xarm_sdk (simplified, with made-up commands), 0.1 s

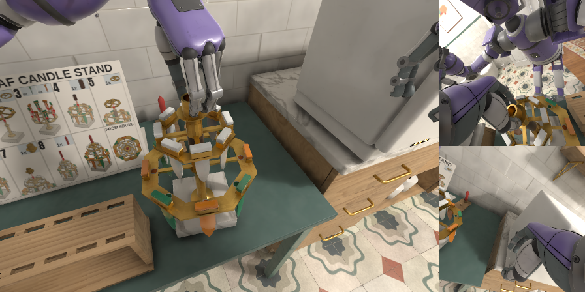R 459 -221 1074, 0 0 -100, 97 25 0, 41, tips 15 19 124, 23 75 125, 7 75 126, -10 40 66. L 436 90 1058, -1 0 -100, 70 72 -1, 27, tips 16 -25 124, 23 -67 125, 6 -67 125, -10 -43 55. Base. Camera 192 12 1216, 70 10 -71, 14 -99 0
right.set_servo_cartesian([459.4, -220.9, 1074.1, 179.9, -0.1, 104.3])
right.set_gripper_position(364)
right.move_thumb(14.8, 18.5, 124.2)
right.move_index(23.4, 74.7, 125.4)
right.move_middle(6.6, 74.5, 125.6)
right.move_ring(-10.0, 40.2, 66.1)
left.set_servo_cartesian([436.0, 89.9, 1057.7, -179.7, -0.4, 135.6])
left.set_gripper_position(239)
left.move_thumb(15.5, -25.3, 124.4)
left.move_index(23.4, -67.5, 124.7)
left.move_middle(5.6, -67.0, 125.4)
left.move_ring(-10.0, -42.9, 55.4)
base.move(0.0, 0.0, 0.0)

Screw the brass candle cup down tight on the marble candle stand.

right.set_servo_cartesian([459.3, -221.0, 1074.2, 179.9, -0.1, 104.3])
right.move_thumb(14.8, 18.0, 124.2)
right.move_index(23.3, 74.9, 125.3)
right.move_middle(6.5, 74.3, 125.6)
right.move_ring(-10.0, 40.2, 66.2)
left.set_servo_cartesian([436.0, 90.2, 1057.7, -180.1, -0.1, 146.1])
left.set_gripper_position(319)
left.move_thumb(15.5, -20.3, 124.4)
left.move_index(23.4, -73.5, 124.7)
left.move_middle(5.6, -74.0, 125.4)
left.move_ring(-10.0, -41.9, 57.4)
base.move(0.0, -0.3, 0.0)
